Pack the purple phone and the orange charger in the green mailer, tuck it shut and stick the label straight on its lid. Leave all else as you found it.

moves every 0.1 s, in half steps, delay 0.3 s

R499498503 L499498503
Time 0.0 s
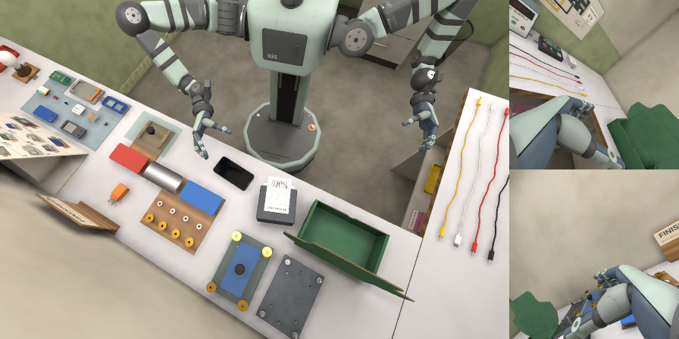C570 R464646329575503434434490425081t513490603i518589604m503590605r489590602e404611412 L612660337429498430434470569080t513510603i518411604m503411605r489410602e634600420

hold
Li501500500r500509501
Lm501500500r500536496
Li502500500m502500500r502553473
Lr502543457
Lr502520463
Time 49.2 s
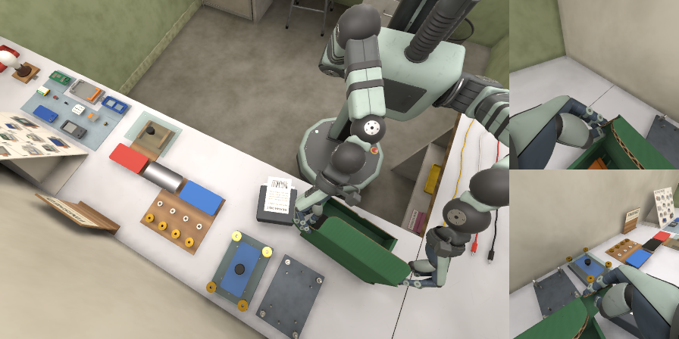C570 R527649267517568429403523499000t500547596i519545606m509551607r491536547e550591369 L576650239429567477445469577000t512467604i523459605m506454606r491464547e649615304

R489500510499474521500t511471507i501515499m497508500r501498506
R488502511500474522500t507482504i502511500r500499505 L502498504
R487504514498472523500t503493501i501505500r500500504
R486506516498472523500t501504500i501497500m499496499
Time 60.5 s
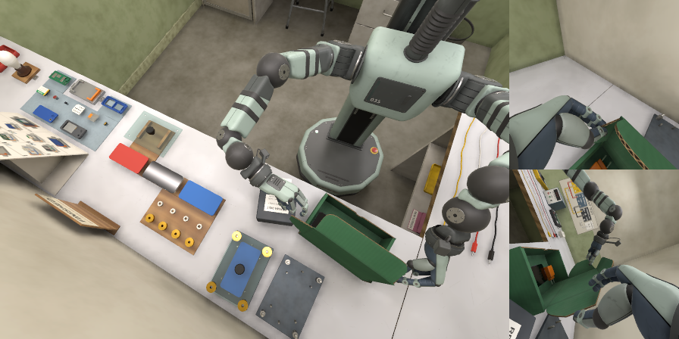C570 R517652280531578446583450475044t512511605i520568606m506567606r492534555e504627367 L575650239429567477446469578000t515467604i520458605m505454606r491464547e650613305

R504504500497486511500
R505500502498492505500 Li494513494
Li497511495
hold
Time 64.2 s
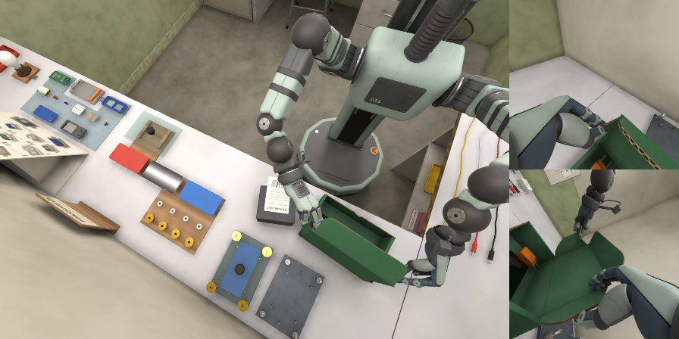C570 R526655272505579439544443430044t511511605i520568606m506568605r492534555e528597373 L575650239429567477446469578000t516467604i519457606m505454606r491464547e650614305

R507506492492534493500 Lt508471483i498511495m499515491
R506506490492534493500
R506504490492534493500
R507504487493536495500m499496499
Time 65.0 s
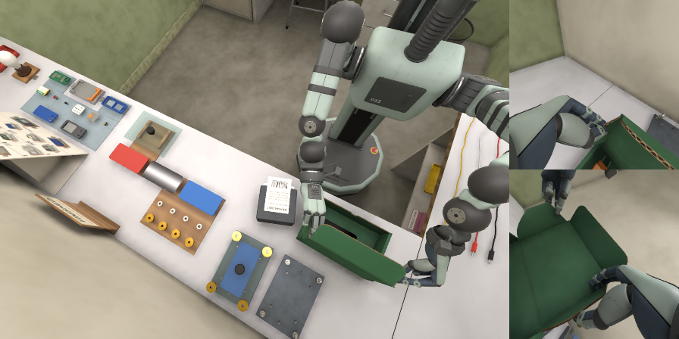C570 R528656268480572434502433426045t512511605i520568606m505568605r492534555e545591371 L575650239429567477446469578000t516468604i520458605m504454606r491464547e650614305

R509504491495534498500
R510502493496534497500e532522466
R508502494496532497500e517524467
R506502495496524497500e506522472
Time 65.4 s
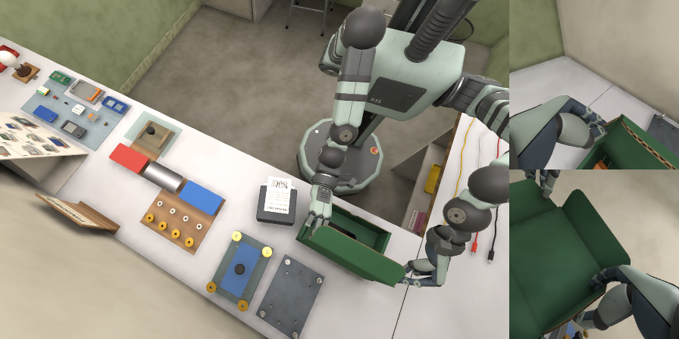C570 R530656267465570437485430430045t512511604i520568606m505567605r492534555e555593366 L575650239429567477446469578000t516468604i520458605m504454606r491464547e650614305

R504502498498516496500t505502500e501516479
hold
R500502500499504498500t505501500 Lt507471483i496511495m500514492
hold
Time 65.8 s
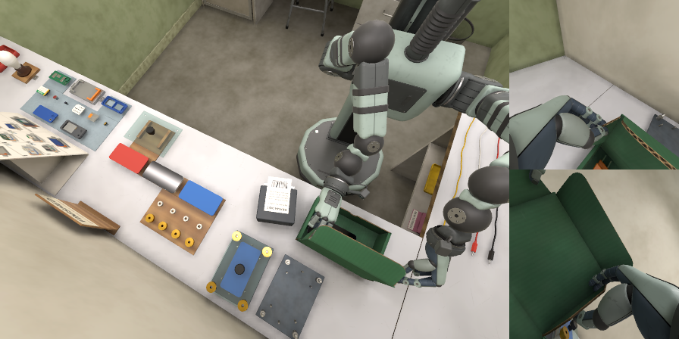C570 R531656266456569443473429435044t512511604i520567606m506568605r492534555e558596361 L575650239429567477446469578000t516468604i520458605m504454606r491464547e650613305

Li498510496
R498500501 Li502508497m499513493
R497502504502494499500t506500500i501501499
R496502505504486498500m498496499 Lt506471483i499510495
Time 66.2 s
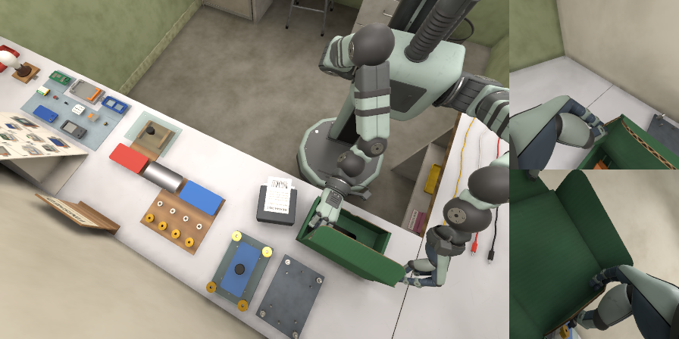C570 R531656266455569443472429436044t512512604i520567606m506568605r492534555e558597361 L575650239429567477446469578000t516468604i516457606m506455605r491464547e650613305

R493502508505476497500 Lm503516491
R494504510505468497500
R493504513507464496500i499500501m499495500
R492504511508462498500
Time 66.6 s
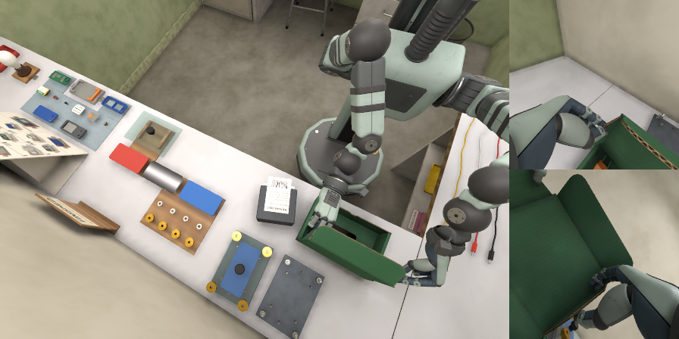C570 R531656266461570440479430431044t513512604i520568605m505569605r492534555e554594364 L575650239429567477446469578000t517468604i520458605m501454606r491464547e650613305

R490500512506462499500t502499501m499495500
R491498509506462499500i500499500
R491496509505460502500
R491496509505460502500t501500500m500498500
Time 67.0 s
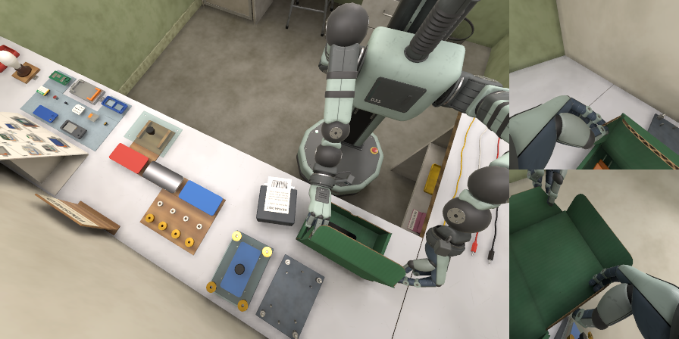C570 R530657268478574436497434425043t515511604i520568606m504566605r492534555e542592371 L575650239429567478446469578000t518468604i520458605m504454606r491464547e650614305

R491494513504466500500t500500499 Lt503470483i497511496m500515492
R497488520503476496500t499500499m501500499
R506480533503494489500
R512470546502510481500t498502500i500498500m501497500 Li495513494m497511495
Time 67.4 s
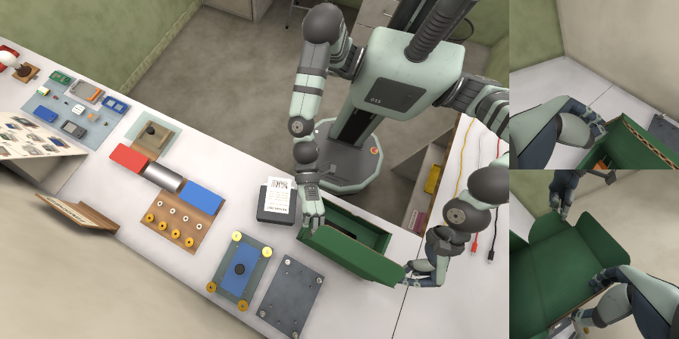C570 R528657269494576435517437424043t515510605i520568605m504565605r492534555e533594374 L575650239429567478446469578000t518468604i520457605m504454606r491464547e650613305

R512468546502522477500t499506500i500495500m500495500
R507472535502526474500i500495500
R500478522502526474500i500495500m499494499 Li493512494m497514493
R495480512502528474500i500496500
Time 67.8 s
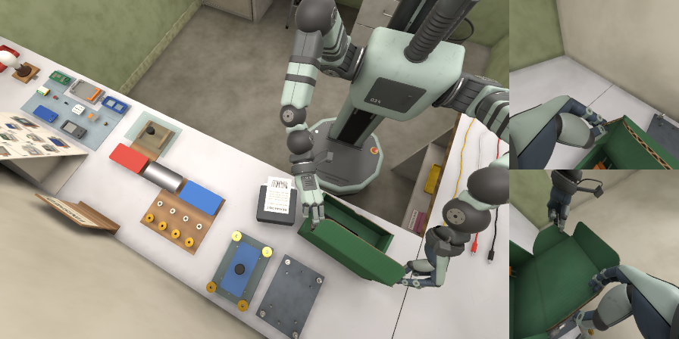C570 R530652276503577437512437423043t512510604i520566605m506565606r492534555e529592381 L575650239429567478446468578000t517467604i523459605m508453606r491464547e650613305

R491480509502530472500
R491478509502532472500 Lt506471483i495510495m495515492
R488478511501532470500
R487478509501534470500
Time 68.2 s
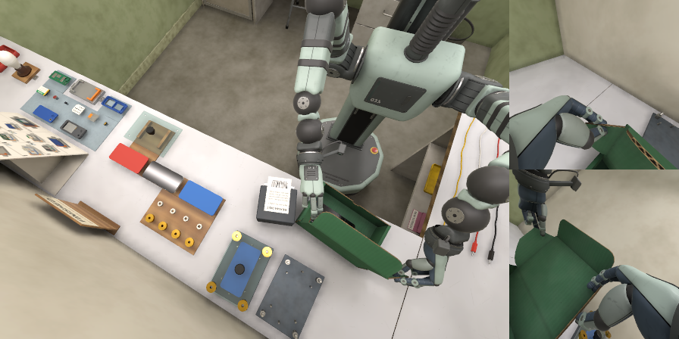C570 R531648280506579439483440421040t507511604i520560605m508565606r492534555e536586388 L574650240429566478447468578000t515467603i521459605m509452607r491464547e649613305

R482478509501534470500t509506501 Lt508471483i498509496
R479478508501536470500m495494499 Li499508497
R479480508501538470500
R477482507499538471500 Lt502473487i497513493m496515490
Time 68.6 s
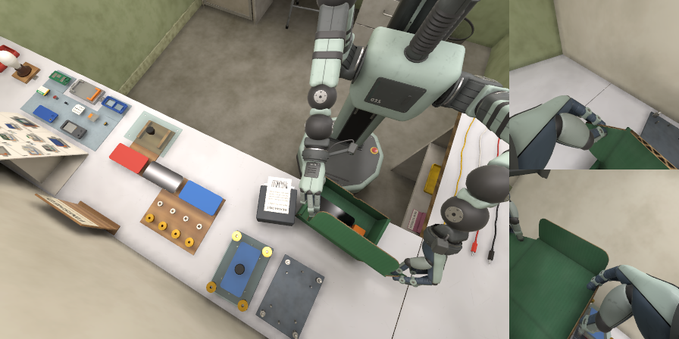C570 R531646281510580440460448424040t501510603i520560605m511565606r492534555e540584389 L573650240428566479447468579000t514468604i518459605m508454607r491464547e649613305

R475484504499538471500t515506502
R493492499501532470500t506506500
R495496496502532470500t502507499i500497499m499496499
R495498494503530471500t502515496i499493498m499492497r500500498
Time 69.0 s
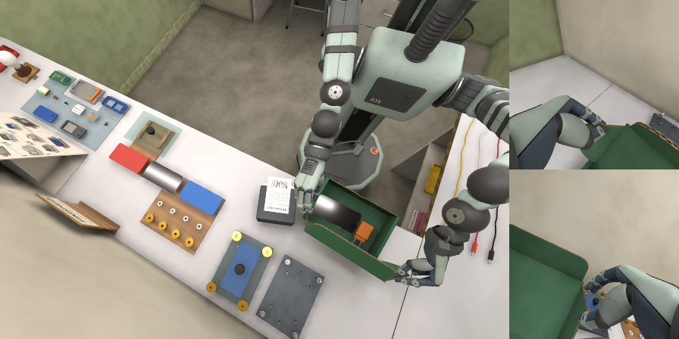C570 R527643281512579439433462437032t511515605i520559605m506560606r492534555e546583389 L575650239429567478446468578000t512467603i518459605m505455606r491464547e650614305

R493496495502528472500t501500500i500501500m500501500r500500501
R494496496502528472500t500497501r500500501 Lm500513493
R495496498504528473500
R496496497504528473500
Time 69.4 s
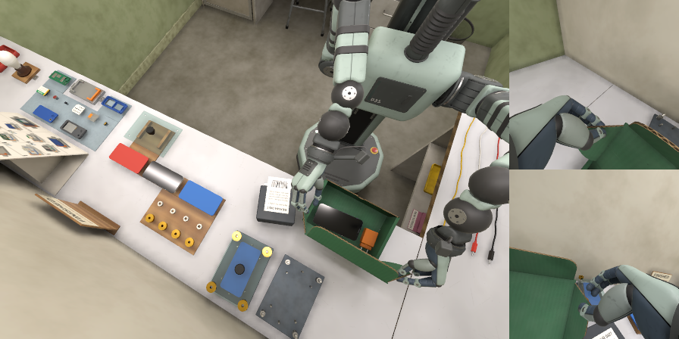C570 R526642280515577438414479453017t513525603i519555604m505555604r492534554e549583387 L575650239429567478446468578000t512468603i517459604m504456605r491464547e650613305

R495496496502526474500t500499500
R494498496502526474500
R494498496502526474500
R496496497502526474500
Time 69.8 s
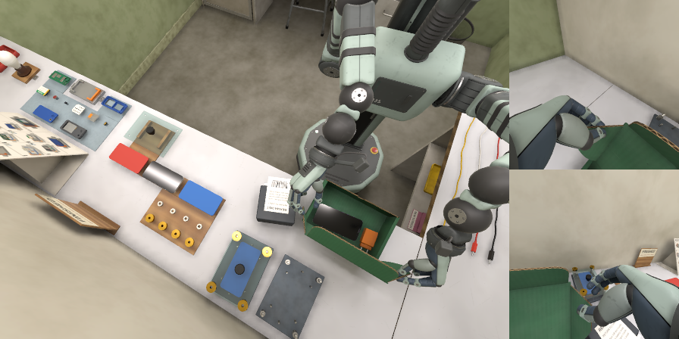C570 R525642279517576437405496469027t513520604i520559605m505560605r492534556e550584384 L575650239429567478446468578000t512468603i517459604m504455605r491464547e650613305

R497496499503520480500
R498498501503512487500
hold
R498498501499502498500
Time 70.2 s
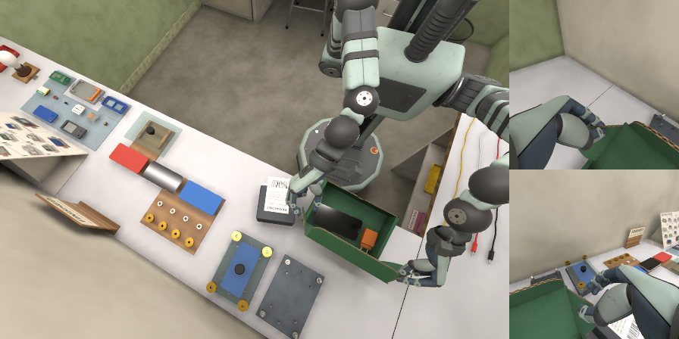C570 R524641278519574435402515488028t513519604i520560605m505560605r492534556e549585381 L575650239429567478446468578000t512468603i517459605m504455605r491464547e650613305

hold
hold
hold
hold
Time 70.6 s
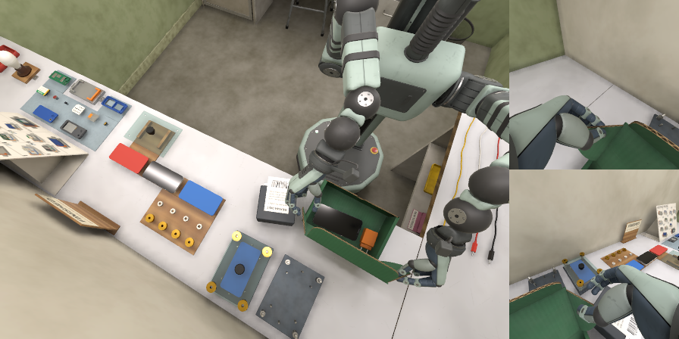C570 R523641278520574435402519492028t513519604i520560605m505560605r492534556e549586380 L575650239429567478446468578000t512468603i517459605m504455605r491464547e650613305

R499500503
R498500501
hold
Lt504474487
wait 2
R498500501505500497500t500503500i500497500m500497500
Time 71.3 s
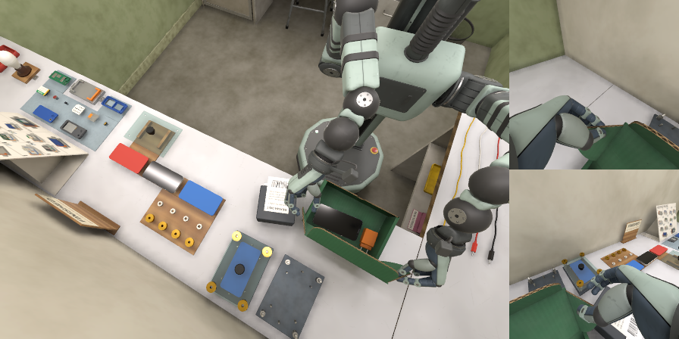C570 R523641278520574435402519492028t513519604i520560605m505560605r492534556e549586380 L575650239429567478446468578000t511468603i517459605m504455605r491464547e650613305

R496504497513498495500i500499500m500498500
R493508495523496493500t501511498i500495499m500494498r500500498
R492510493530496489500t500501500i500498500m500498500r500499500
R491512491531496486500t500504499i500497499m500497499r500500499
R495514489529496487500t501510497i499494499m500495499r500500498
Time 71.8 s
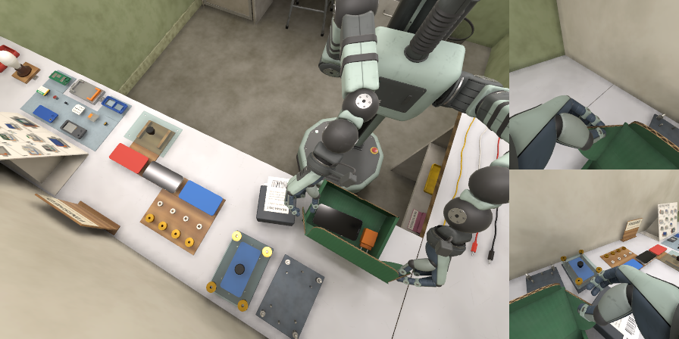C570 R523642277522577440403521492023t513522604i520558605m505558605r492534556e549587378 L575650239429567478446468578000t511468603i517459605m504455605r491464547e650613305

R501518488521496492500t499499501i500499501m500499501r500500501
R506524490512498496500t499499502i500499501m500497501r500500501
R507522492t499498502i501498501m500497501
R508518494t500503501i500495500m500495500
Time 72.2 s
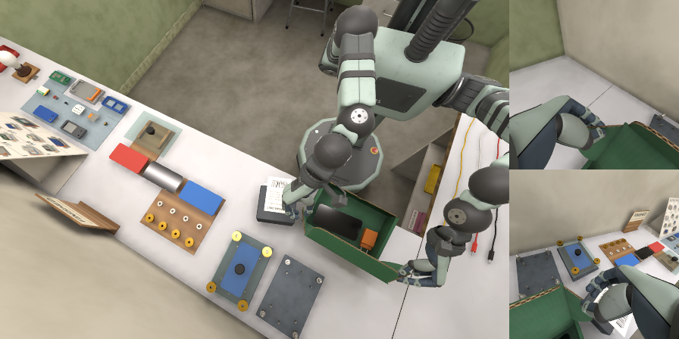C570 R521646275531586461405532495009t514531602i519552604m505552604r492534554e549593366 L575650239429567478446468578000t511468603i517459604m504455605r491464547e650613305

R505510497t500505500i500495500m500495500
Rt500505500i500494500m500495500
Rt500505500i500495500m500495500
Rt500505500i500494500m500501500 Lt503474487
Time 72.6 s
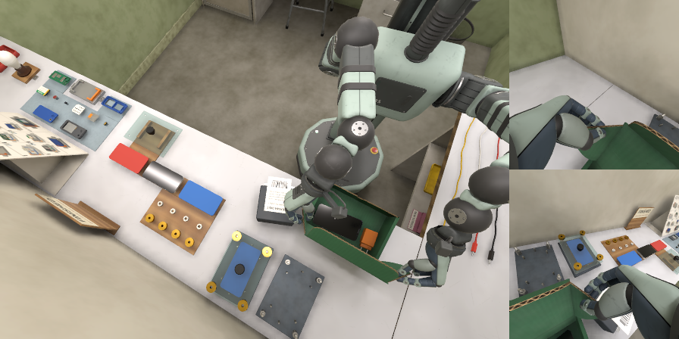C570 R523650273532587462405532496008t513529605i520550605m505549605r492534555e550595364 L575650239429567478446468578000t511468603i517459605m504455605r491464547e650613305

Rt500506498i499497499m500497499
Rt502516493i498492496m499492496r500500498
Rt503525487i497487493m499487493
Rt504526486i497487493m499487493r500500497
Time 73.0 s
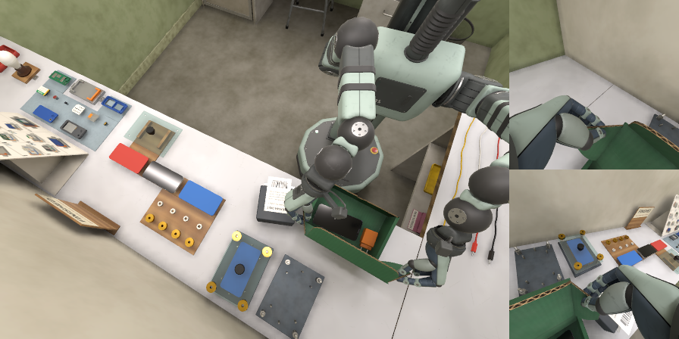C570 R523650273531587462405532496000t513533605i520546607m505547606r492534555e550595364 L575650239429567478446468578000t511468603i517459604m504455605r491464547e650613305

R501496502496500502500t503527486i496486493m498486492 L501500502
R503494501491498505500r500500498 L501498502
R502494499488498506500r500500498 L503496501
R500494500488498506500t504527486m498487493r500500498
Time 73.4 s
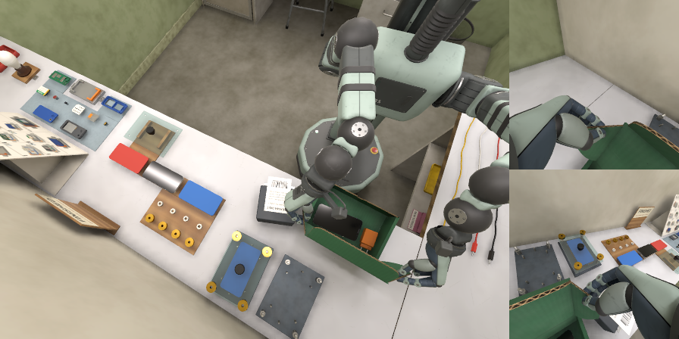C570 R523650273531587462405532496000t513535604i520544605m505545605r492534552e550595364 L575650239429567478446468578000t511467603i517459604m504455605r491464547e650613305

R500494500488500506500 L501494502
R502496499488500506500r500500498 L502494504
R502496499488498508500 L504494503
R502494499488498508500
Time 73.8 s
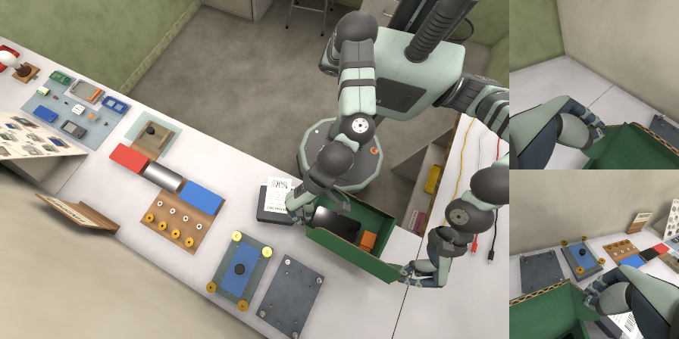C570 R523649273528585455404527492000t512534604i519544605m506545605r492534550e549593367 L576649239429567478446468578000t511467603i517459604m503455606r491464547e650613305

R502496499488500506500r500501499 L503496501
R502498499488500506500 L503496501
R502496499488498506500 L504496500
R502496499488498506500
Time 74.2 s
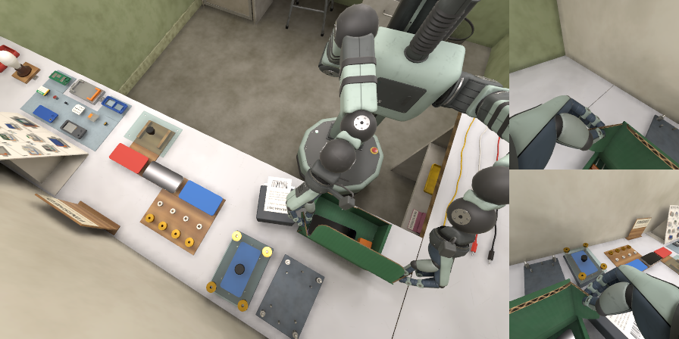C570 R523649271523582447403521489000t512534604i519544605m506545605r492534548e549591369 L576649239429567478446468578000t510467603i517459604m503455606r491464547e650613305

R502498499489498505500r500501499 L504498503
R501500497489498505500 L504500503
R501500497491500505500
R500502500493500504500 L503502501
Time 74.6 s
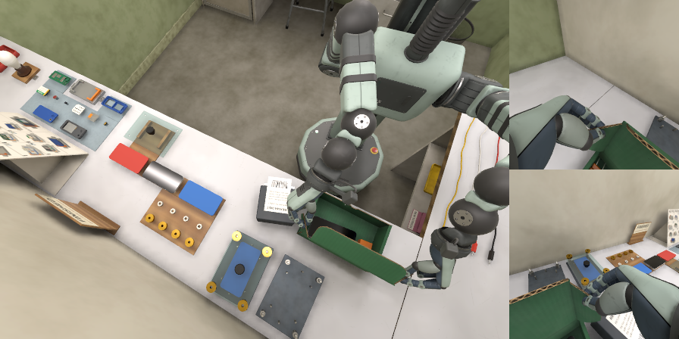C570 R523648270521578442402516487000t512534604i519544605m506545605r492535548e549590371 L577648238429567478446468578000t510467603i517459604m503455606r491464547e650613305

R501504502 L501504502
R500504504 L502506504
R501504502
R500504500 L501506502t505474487i499511495
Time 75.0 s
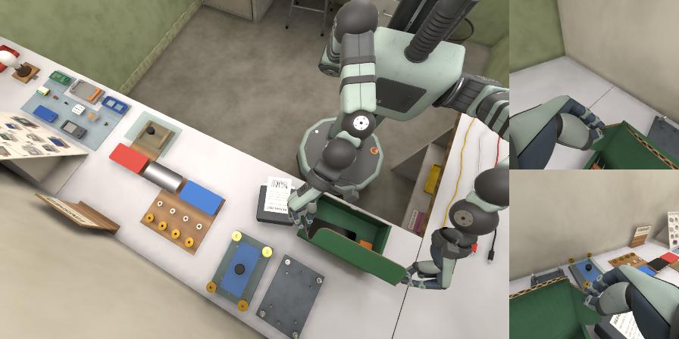C570 R523649269519576437402512485000t512534604i519544605m506544605r492536547e549590371 L577649238429566477446468578000t510468603i517460604m503455606r491464547e651613305

hold
hold
Lt505473486i495511494
hold
